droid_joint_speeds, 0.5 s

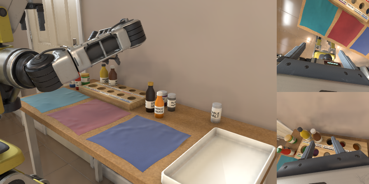R joints 113 32 -108 105 -122 59 76, 573 -77 188, 76 15 -64, 19 -98 0, 55. L joints 132 31 -72 102 139 -115 89, 260 103 375, 0 0 -100, 0 -100 0, 110. Torso joints 332. Base. Camera -367 -769 426, 82 47 -33, 50 -87 0

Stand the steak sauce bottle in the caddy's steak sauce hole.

[0.09, 0.15, 0.02, 0.23, 0.00, 0.20, 0.14, 0.50, 0.00, 0.00, 0.00, 0.00, 0.00, 0.00, 0.00, 0.00, 0.000, 0.000, 0.000, 0.000]
